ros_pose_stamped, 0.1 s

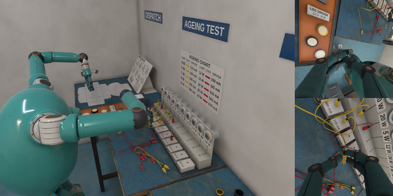R 562 -67 129, 52 -13 -85, 68 -53 50, 6, tips 0 -11 143, 12 12 145, -12 12 145. L 360 395 230, -2 -51 -86, -3 -86 51, 0, tips 0 6 144, 12 -2 146, -12 -3 146. Base. Camera 36 -984 824, 44 78 -45, 86 -51 -3
right_pose: {position: {x: 0.5624, y: -0.0667, z: 0.1285}, orientation: {x: 0.851, y: 0.446, z: 0.208, w: 0.184}}
right_gripper: {position: 0.0061}
right_thumb: {thumb_x: 0.0000, thumb_y: -0.0112, thumb_z: 0.1431}
right_index: {index_x: 0.0115, index_y: 0.0119, index_z: 0.1449}
right_middle: {middle_x: -0.0115, middle_y: 0.0121, middle_z: 0.1452}
left_pose: {position: {x: 0.3600, y: 0.3953, z: 0.2304}, orientation: {x: 0.964, y: -0.017, z: -0.006, w: 0.265}}
left_gripper: {position: 0.0000}
left_thumb: {thumb_x: 0.0000, thumb_y: 0.0055, thumb_z: 0.1445}
left_index: {index_x: 0.0115, index_y: -0.0025, index_z: 0.1460}
left_middle: {middle_x: -0.0115, middle_y: -0.0026, middle_z: 0.1462}
base: {forward: 0.0000, left: 0.0000, turn_left: 0.000}

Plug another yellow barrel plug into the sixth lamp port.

right_pose: {position: {x: 0.5950, y: -0.0866, z: 0.1480}, orientation: {x: 0.862, y: 0.328, z: 0.322, w: 0.213}}
right_gripper: {position: 0.0000}
right_thumb: {thumb_x: 0.0000, thumb_y: -0.0053, thumb_z: 0.1409}
right_index: {index_x: 0.0115, index_y: 0.0069, index_z: 0.1434}
right_middle: {middle_x: -0.0115, middle_y: 0.0071, middle_z: 0.1437}
left_pose: {position: {x: 0.3601, y: 0.3950, z: 0.2303}, orientation: {x: 0.964, y: -0.017, z: -0.006, w: 0.265}}
left_gripper: {position: 0.0005}
left_thumb: {thumb_x: 0.0000, thumb_y: 0.0041, thumb_z: 0.1444}
left_index: {index_x: 0.0115, index_y: -0.0014, index_z: 0.1452}
left_middle: {middle_x: -0.0115, middle_y: -0.0022, middle_z: 0.1456}
base: {forward: 0.0000, left: 0.0001, turn_left: 0.000}
